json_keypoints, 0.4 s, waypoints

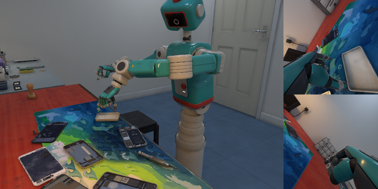R 410 -221 863, 67 4 -74, 74 4 67, 0, tips 14 29 53, 12 32 82, 4 29 49, -6 27 43, -15 25 40. L 472 23 805, 0 0 -100, -100 -1 0, 39, tips 10 3 82, 10 -64 83, 4 -29 49, -6 -26 44, -14 -25 40. Camera 745 728 1108, -49 -81 -31, -85 52 -1
{"right": {"points": [329.3, -225.5, 952.3, 402.3, -221.2, 856.6, 417.1, -220.3, 870.0], "thumb": [13.9, 29.3, 52.8], "index": [11.7, 31.6, 82.3], "middle": [3.8, 29.2, 49.4], "ring": [-6.4, 26.7, 43.4], "little": [-14.6, 25.5, 39.5]}, "left": {"points": [471.2, 22.2, 925.2, 442.1, 22.5, 805.1, 501.3, 23.1, 805.3], "thumb": [10.0, 2.7, 82.2], "index": [10.3, -63.9, 83.0], "middle": [3.6, -28.9, 48.8], "ring": [-6.1, -26.4, 43.5], "little": [-14.4, -25.5, 39.5]}}

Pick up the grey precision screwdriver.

{"right": {"points": [329.3, -224.4, 953.0, 402.2, -220.8, 857.3, 417.1, -220.0, 870.7], "thumb": [13.9, 29.3, 52.5], "index": [11.7, 31.5, 82.5], "middle": [3.8, 29.2, 49.3], "little": [-14.4, 25.6, 39.8]}, "left": {"points": [473.7, 103.3, 934.1, 448.5, 117.5, 815.7, 491.7, 122.8, 815.1], "thumb": [10.0, -11.8, 82.5], "index": [10.3, -50.7, 83.4], "ring": [-6.1, -26.4, 43.6], "little": [-13.4, -25.5, 39.5]}}
